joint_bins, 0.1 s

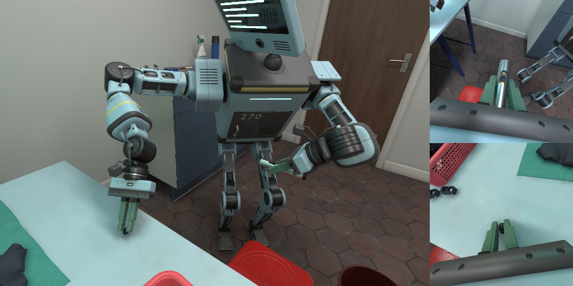R joints -14 108 25 106 46 -36 -107, 586 -505 748, 66 -16 -74, -24 -97 0, 12. L joints 101 6 -52 75 -77 97 -65, 485 -73 843, -51 -57 -64, -74 67 0, 23. Torso joints 260. Camera 1066 -348 1222, -89 13 -44, 13 99 3

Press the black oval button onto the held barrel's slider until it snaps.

142 119 129 135 142 120 104 0 128 128 128 128 128 128 128 0 129
